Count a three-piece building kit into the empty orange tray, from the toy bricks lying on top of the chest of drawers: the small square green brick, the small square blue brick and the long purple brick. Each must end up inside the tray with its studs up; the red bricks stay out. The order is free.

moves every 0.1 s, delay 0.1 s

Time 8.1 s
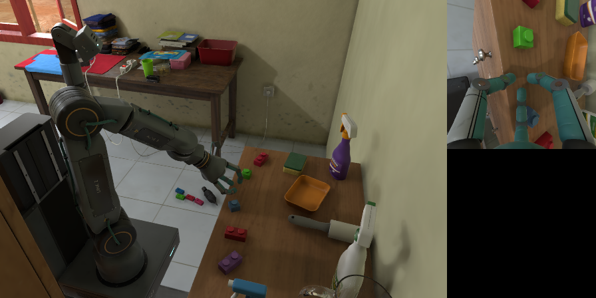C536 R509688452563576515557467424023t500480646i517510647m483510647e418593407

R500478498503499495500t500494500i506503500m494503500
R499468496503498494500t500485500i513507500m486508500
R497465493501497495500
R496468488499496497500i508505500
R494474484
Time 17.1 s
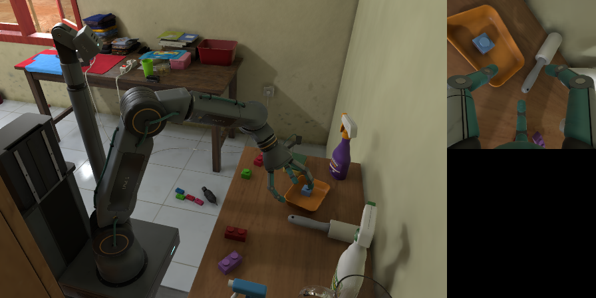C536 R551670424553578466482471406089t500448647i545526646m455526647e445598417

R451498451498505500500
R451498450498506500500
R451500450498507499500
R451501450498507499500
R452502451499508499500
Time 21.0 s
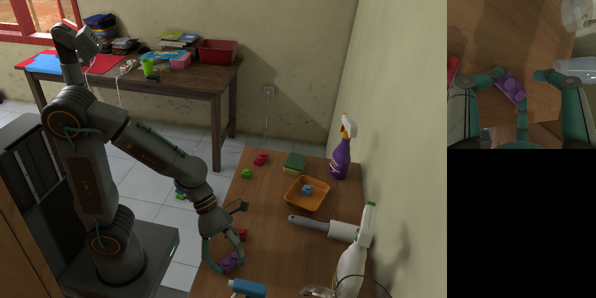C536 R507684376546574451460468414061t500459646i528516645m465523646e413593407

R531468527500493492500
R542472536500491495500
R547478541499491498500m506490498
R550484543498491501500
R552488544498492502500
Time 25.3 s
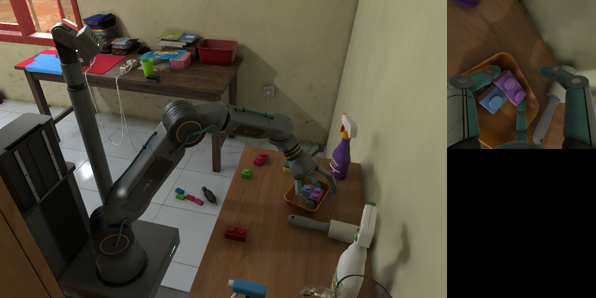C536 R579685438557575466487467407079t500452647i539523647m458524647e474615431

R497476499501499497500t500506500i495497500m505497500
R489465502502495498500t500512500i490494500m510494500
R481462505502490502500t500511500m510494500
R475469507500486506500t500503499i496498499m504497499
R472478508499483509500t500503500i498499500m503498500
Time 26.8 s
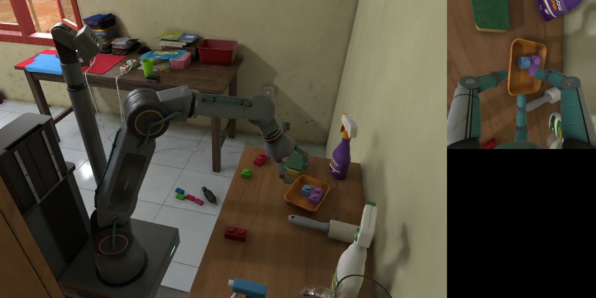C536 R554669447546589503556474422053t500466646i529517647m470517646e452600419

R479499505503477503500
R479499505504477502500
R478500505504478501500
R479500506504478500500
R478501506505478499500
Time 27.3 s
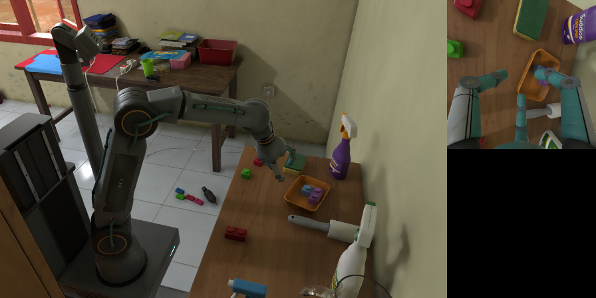C536 R545670450539590521580479444053t500466646i530517647m470517646e446598415

R478501506505478498500
R477501506506478497500
R476501507506478496500
R474502507506478495500
R473503507506479494500
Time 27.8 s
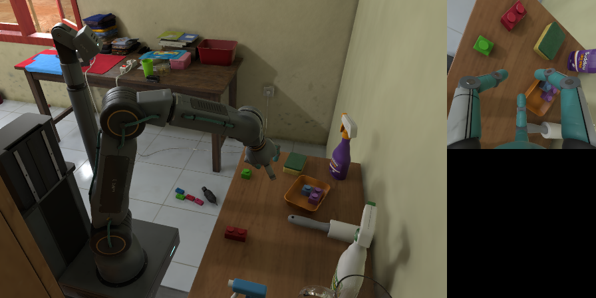C536 R535670454532586540593479471053t500466646i530517647m470517646e440596412

R472504507506480493500
R471505508507481492500
R472506508506483493500
R474506508505486494500
R479507506504489496500
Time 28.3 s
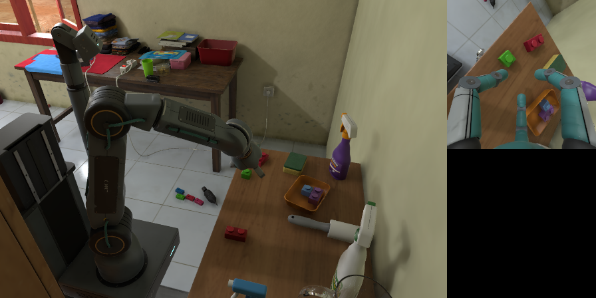C536 R523672458528578556595470495053t500466646i530517647m470517646e433595410

R484508505503492497500
R491506502
hold
hold
hold
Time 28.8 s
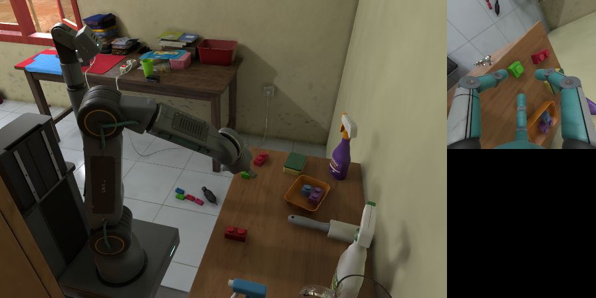C536 R518675460525575561594467503053t500466646i530517647m470517646e432594409

hold
R500500500
R500501500
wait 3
R503505508500499500500
R506512516501499499500
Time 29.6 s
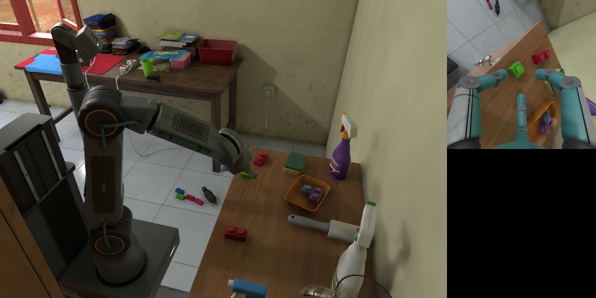C536 R518675461525575561594467503053t500466646i530517647m470517646e432595410

R510522525
R510527527
R508526521500500500500
R505521513499500502500t500505500i495497500m505497500
R502513505t500511500i490494500m510494500
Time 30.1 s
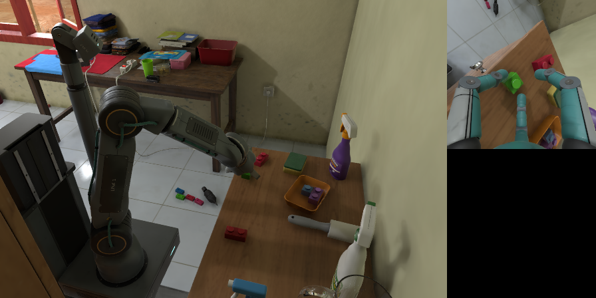C536 R522686471524575561594466504051t500467646i529516647m471517646e442597414

Rt500511500i490494500m510494500
Rt500505500i496498500m504497500
R499500499t500502499i496498498m504497498
Rt500505498i493496497m508494496
hold
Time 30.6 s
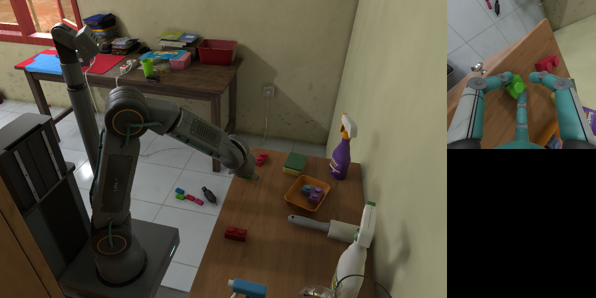C536 R522688471524576561595468504031t500475646i518510645m479513646e444597414

R500499499t500506498i495497498
R500497499
R502488498501500497500t500506498m505493498
R505477495502501495500
R515466487502502493500
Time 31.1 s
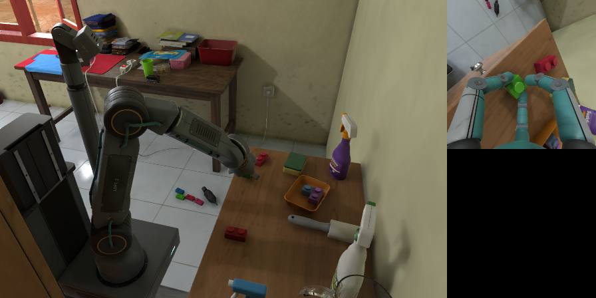C536 R522684471526575561594465503026t500476646i513508643m480514646e442597414

R526462478501504494500
R538466469500504497500
R546474464498505500500m505492497
R550484461496505503500
R552489460494505505500
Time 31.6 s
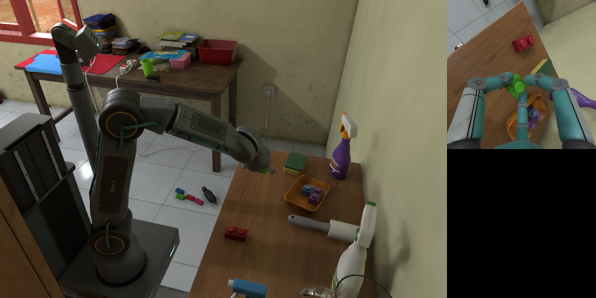C536 R538672458532574559592462498026t500476646i513507643m480513646e445597411

R552495459493505506500
R552500460493505506500m504491497
R548506462493505505500
R543510467494505505500
R532512475496504504500
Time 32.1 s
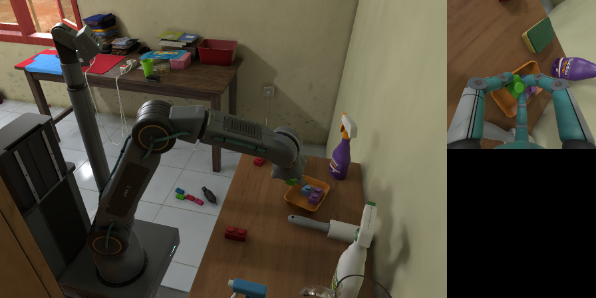C536 R559672441528582549595470495027t500476646i513507643m479513646e464605408

R521513483497503504500
R510509491
hold
hold
hold
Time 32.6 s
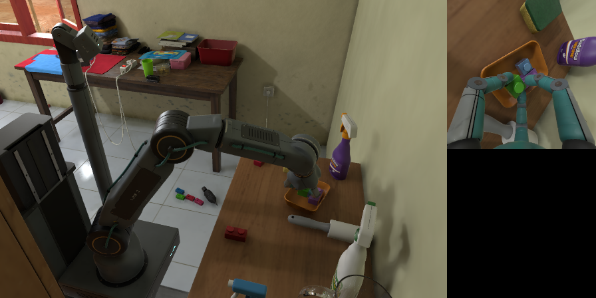C536 R565676437526585546596474493027t500476646i513507643m479513646e471609407

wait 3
R499498500
hold
hold
R498511500499500500500
R498523500
R498529500498500500500
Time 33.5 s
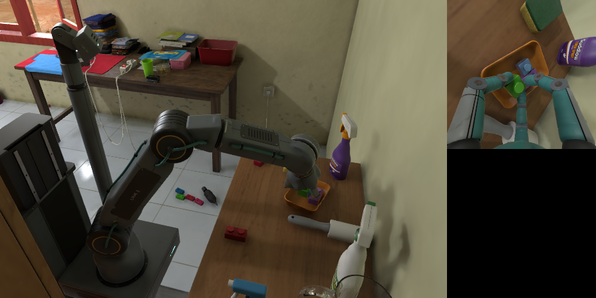C536 R565679437526585546596474493027t500476646i513507643m479513646e471609407

R499525500
R499516500
R499508500500500501500t500505498m504494498
R499503499t500502499m501498499
Rt500499500i501501500m499500500
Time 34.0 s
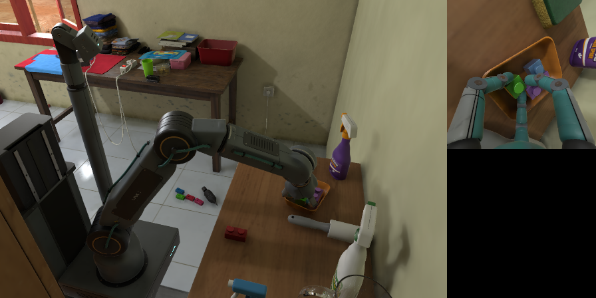C536 R564687437526586545596474494027t500476646i513507643m478513646e473610408

Rt500496500i503502500m498501500
Rt500496500i504502500m497501500
hold
Ri506503501
Ri507504502
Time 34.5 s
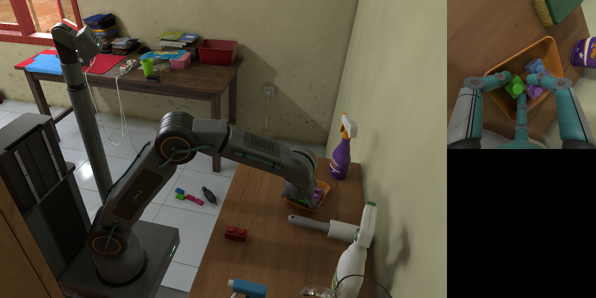C536 R564687437526586545596474494036t500471646i518510643m475514647e473610408

R500498500i506504502
R499490500500500498500i505503502
R498480499500500496500t500493501i508505502m494503500
R495465499500500495500t500481500i517510501m484509500
R492455498500500496500t500471500i526515500m475515500
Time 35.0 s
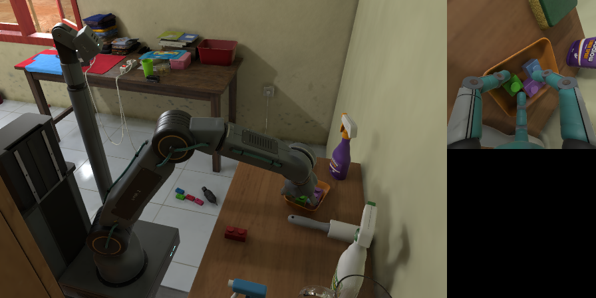C536 R564682437529585545596471494056t500463647i530517647m469518647e470609408

R484449496t500474500i524514500m476514500
R476449494500499501500
R468454492500500503500
R465459492500500504500
R468469493500501504500
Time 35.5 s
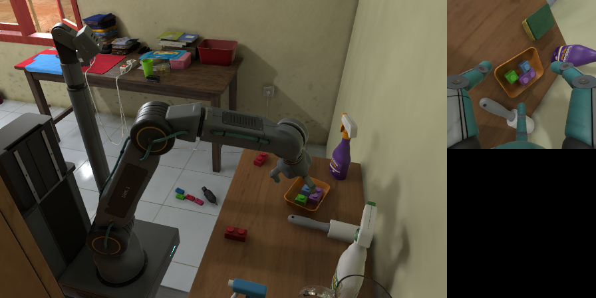C536 R554661435528585544596472494109t500437647i554531647m446532647e458602407

R475478494
R485489496
R493495498
hold
hold
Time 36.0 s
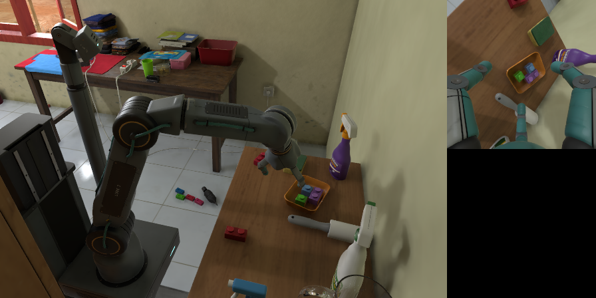C536 R547656433526586544596474493110t500437647i554531647m446532647e452600406

hold
hold
hold
hold
hold
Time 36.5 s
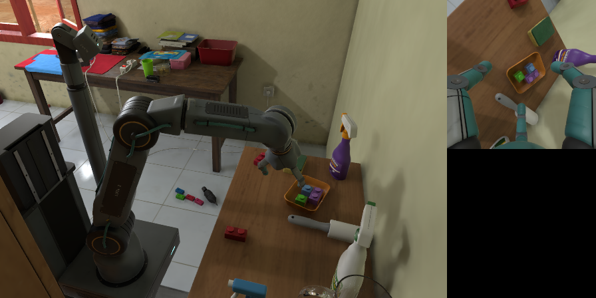C536 R547656433526586544596474493110t500437647i554531647m446532647e452600406

hold
hold
hold
hold
hold
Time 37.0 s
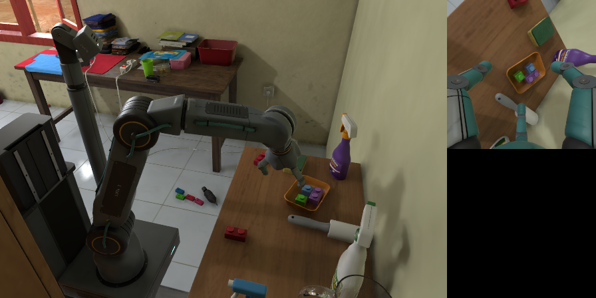C536 R547656433526586544596474493110t500437647i554531647m446532647e452600406

done
